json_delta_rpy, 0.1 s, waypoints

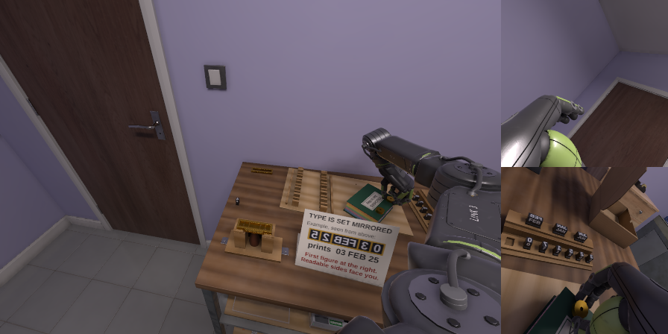R 253 -733 72, -1 0 -100, -96 -28 1, 18, tips 15 31 124, 24 65 126, 6 63 125, -9 40 59, -21 40 54. L 343 376 493, 75 -65 12, -57 -73 -38, 96, tips 15 12 123, 21 -106 124, 4 -106 125, -13 -107 122, -28 -104 102. Base. Head -33 36. Camera 96 -50 574, 68 -44 -59, -54 -84 0

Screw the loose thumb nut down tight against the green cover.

{"right": {"position": {"x": -0.9, "y": 0.3, "z": 0.6}, "rotation": {"roll": 0.3, "pitch": -0.3, "yaw": 32.0}, "grip": 0.28, "thumb": {"thumb_x": -1.0, "thumb_y": -5.0, "thumb_z": 0.0}, "index": {"index_x": 0.0, "index_y": 4.0, "index_z": 0.0}, "middle": {"middle_x": -1.0, "middle_y": 4.0, "middle_z": 0.0}, "ring": {"ring_x": -0.3, "ring_y": 0.2, "ring_z": -0.3}, "little": {"little_x": 0.3, "little_y": 0.0, "little_z": 0.5}}, "left": {"position": {"x": -1.5, "y": 1.0, "z": 0.1}, "rotation": {"roll": -0.1, "pitch": -0.1, "yaw": 0.0}}, "base": {"forward": -0.1, "left": 0.2, "turn_left": 0.0}, "head": {"pan": 0.2, "tilt": -0.1}}
